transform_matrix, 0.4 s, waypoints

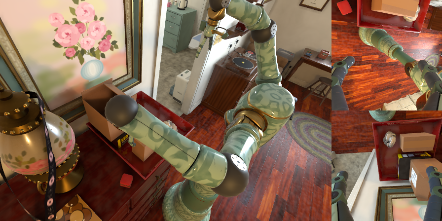R 299 55 559, 0 0 -100, 0 100 0, 83, tips 0 -50 96, 0 49 97. L 260 422 430, 6 -42 -91, 9 -90 42, 71, tips 0 41 97, 0 -41 97. Camera 60 639 842, 37 -59 -72, -77 -63 13
right matrix: -1.000 0.000 -0.001 0.299 0.000 1.000 -0.001 0.055 0.001 -0.001 -1.000 0.559; gripper: 0.083; thumb: 0.000 -0.050 0.096; index: 0.000 0.049 0.097
left matrix: 0.994 0.092 0.056 0.260 0.107 -0.902 -0.419 0.422 0.012 0.423 -0.906 0.430; gripper: 0.071; thumb: 0.000 0.041 0.097; index: 0.000 -0.041 0.097

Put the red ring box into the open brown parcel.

right matrix: -1.000 0.000 0.000 0.299 0.000 1.000 0.001 0.055 0.000 0.001 -1.000 0.559
left matrix: 0.925 0.363 0.109 0.274 0.375 -0.832 -0.408 0.488 -0.057 0.418 -0.906 0.285
